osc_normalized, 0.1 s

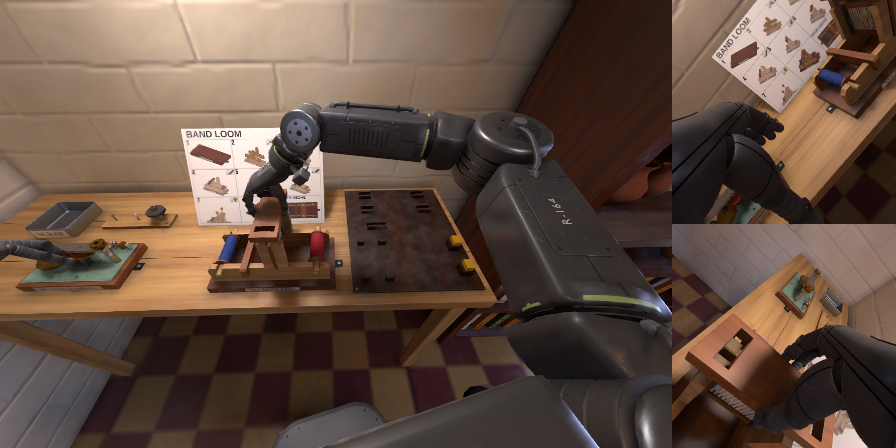R 521 31 205, 1 -3 -100, 22 98 -2, 52, tips 14 10 106, 19 75 106, 3 75 106, -8 34 56, -17 33 50. L 402 381 237, 0 0 -100, -91 42 0, 81, tips 13 10 103, 18 -89 104, 3 -90 105, -11 -90 102, -24 -88 86. Base. Head -14 46. Camera 132 -18 541, 67 -17 -72, -25 -97 0

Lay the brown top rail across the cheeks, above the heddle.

[0.000, -0.002, -0.013, 0.000, 0.000, 0.000, 0.08, 0.000, 0.000, 0.000, 0.000, 0.000, 0.000, 0.000, 0.000, 0.000, 0.000, 0.000, 0.000, 0.000, 0.000, 0.000, 0.000, 0.000, 0.000, 0.000, 0.000, 0.000, -1.00, 0.000, 0.000, 0.000, 0.000, 0.000, 0.000, 0.000, 0.000, 0.000, 0.000, 0.000, 0.000, 0.000, 0.000, 0.000, 0.000, 0.000, 0.000, 0.000, 0.000]
